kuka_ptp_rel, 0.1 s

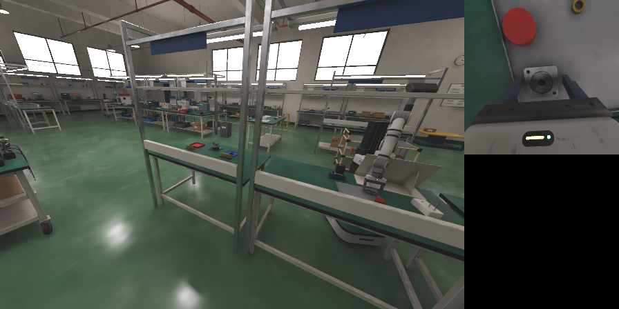R joints 41 41 114 14 15 -32, 460 -333 825, 18 -7 -98, -39 -92 0, 86. Torso joints 517. Base. Camera 1557 -1317 1492, -93 -8 -37, -10 99 3

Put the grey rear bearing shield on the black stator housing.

PTP_REL {A1 0.00, A2 -0.06, A3 0.02, A4 -0.03, A5 0.04, A6 0.03}
GRIP(45.9)
